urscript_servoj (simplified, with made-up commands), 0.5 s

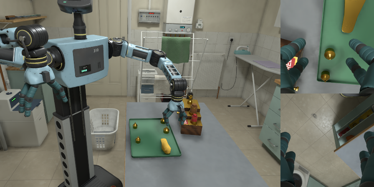R joints 28 112 -8 123 119 -97 -62, 327 -373 393, 0 0 -100, 0 100 0, 112, tips 19 -66 131, 19 66 131, -19 66 131, -19 -66 131. L joints 76 39 -90 80 -100 80 -90, 536 214 125, -1 1 -100, -65 -76 0, 67, tips 18 42 131, 19 -42 131, -19 -41 131, -19 41 131. Torso joints 827. Base. Camera 936 -655 707, -54 74 -41, 80 60 4
right: servoj([0.4906, 1.9585, -0.1367, 2.1540, 2.0686, -1.6844, -1.0818])
right: rq_move(0)
right: set_thumb([0.019, -0.066, 0.131])
right: set_index([0.019, 0.066, 0.131])
right: set_middle([-0.019, 0.066, 0.131])
right: set_ring([-0.019, -0.066, 0.131])
left: servoj([1.3204, 0.6877, -1.5677, 1.3901, -1.7367, 1.3894, -1.5651])
left: rq_move(102)
left: set_thumb([0.018, 0.042, 0.131])
left: set_index([0.019, -0.042, 0.131])
left: set_middle([-0.019, -0.041, 0.131])
left: set_ring([-0.019, 0.041, 0.131])
set_torso([0.827])
set_base([0.000, 0.000, 0.0000])

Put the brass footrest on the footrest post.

right: servoj([0.4927, 1.9588, -0.1376, 2.1552, 2.0701, -1.6845, -1.0810])
left: servoj([1.2305, 0.3869, -1.6091, 1.1405, -1.7952, 1.2873, -1.6129])
left: rq_move(100)
left: set_middle([-0.019, -0.042, 0.131])
left: set_ring([-0.019, 0.042, 0.131])
